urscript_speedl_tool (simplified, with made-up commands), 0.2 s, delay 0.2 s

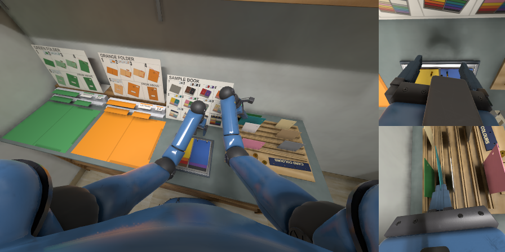R 340 594 500, 67 74 -5, -15 8 -99, 1. L 47 669 445, 2 100 8, 91 2 -41, 94. Base. Camera 731, 0 81 58, 100 0 0

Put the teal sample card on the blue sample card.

right: speedl(in_tool([0.036, 0.087, -0.047, 0.76, -0.45, 0.08]), a=5)
right: rq_move(254)
left: speedl(in_tool([0.000, 0.000, 0.000, 0.00, 0.00, 0.00]), a=5)
left: rq_move(0)
set_base([0.000, 0.000, 0.00])
